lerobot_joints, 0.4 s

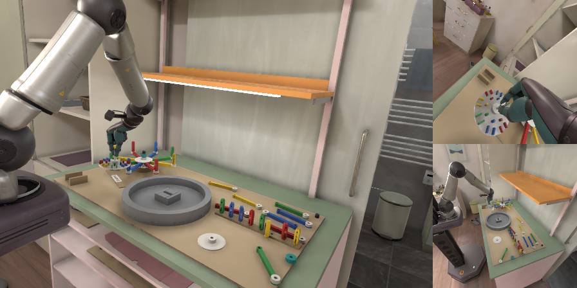R joints 26 35 37 105 32 41 -102, 485 149 156, 1 7 -100, 13 99 7, 0, tips 16 40 124, 17 57 126, 6 45 63, -10 42 56, -22 42 51. Torso joints 725. Base. Camera -212 -633 483, 86 45 -26, 48 -87 8
{"j1.pos": 25.8, "j2.pos": 35.2, "j3.pos": 36.6, "j4.pos": 105.3, "j5.pos": 31.8, "j6.pos": 40.6, "j7.pos": -102.4, "grip.pos": 0, "thumb_x.pos": 15.6, "thumb_y.pos": 40.3, "thumb_z.pos": 124.3, "index_x.pos": 16.9, "index_y.pos": 56.5, "index_z.pos": 125.6, "middle_x.pos": 6.2, "middle_y.pos": 44.8, "middle_z.pos": 63.2, "ring_x.pos": -10.5, "ring_y.pos": 42.5, "ring_z.pos": 56.1, "little_x.pos": -22.0, "little_y.pos": 42.0, "little_z.pos": 50.9, "t1.pos": 725.4, "forward.pos": 0.0, "left.pos": 0.0, "turn_left.pos": 0.0}

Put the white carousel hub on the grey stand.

{"j1.pos": 42.3, "j2.pos": 30.5, "j3.pos": 33.6, "j4.pos": 111.5, "j5.pos": 42.6, "j6.pos": 32.6, "j7.pos": -102.2, "grip.pos": 0, "thumb_x.pos": 17.6, "thumb_y.pos": 54.6, "thumb_z.pos": 119.1, "index_x.pos": 18.4, "index_y.pos": 42.5, "index_z.pos": 120.3, "middle_x.pos": 6.2, "middle_y.pos": 44.9, "middle_z.pos": 63.2, "ring_x.pos": -10.7, "ring_y.pos": 42.7, "ring_z.pos": 55.9, "little_x.pos": -21.4, "little_y.pos": 41.5, "little_z.pos": 51.4, "t1.pos": 725.5, "forward.pos": 0.0, "left.pos": 0.0, "turn_left.pos": 0.0}
